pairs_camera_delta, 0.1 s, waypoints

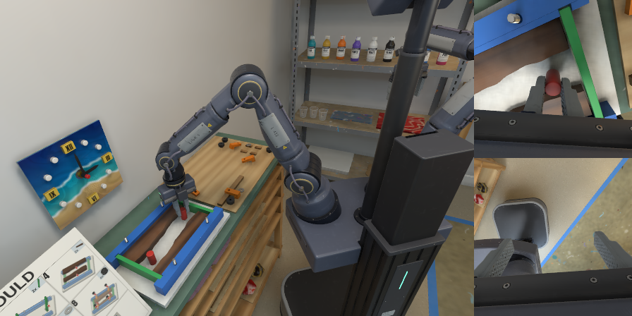R 660 -250 1097, 7 83 56, 98 -17 12, 110. L -186 178 944, 7 83 56, 82 -37 44, 20. Base. Camera 1591, -7 -83 -56

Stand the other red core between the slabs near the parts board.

R: position x=+0 y=+0 z=+1 | L: position x=+1 y=+8 z=+6 rotation rx=+0.1 ry=+0.6 rz=+0.3 grip=-20 | base forward=+0 left=+0 turn_left=+0.0
